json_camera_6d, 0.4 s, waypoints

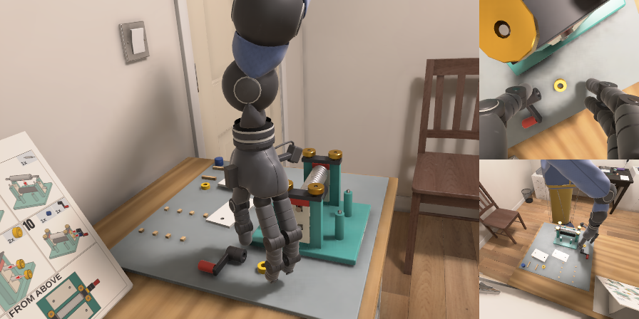R 35 140 629, 8 92 38, 50 30 -82, 80, tips 0 -53 183, 15 49 184, -15 51 184. Camera 429, -8 -92 -38
{"arm": {"position": [0.035, 0.140, 0.629], "rotation": [0.865, -0.254, 0.434, 0.496, 0.298, -0.816], "gripper": 0.080, "thumb": [0.000, -0.053, 0.183], "index": [0.015, 0.049, 0.184], "middle": [-0.015, 0.051, 0.184]}}

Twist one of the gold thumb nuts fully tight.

{"arm": {"position": [0.035, 0.140, 0.629], "rotation": [0.869, -0.253, 0.425, 0.487, 0.290, -0.824], "gripper": 0.152, "thumb": [0.000, -0.093, 0.176], "index": [0.015, 0.090, 0.178], "middle": [-0.015, 0.090, 0.178]}}
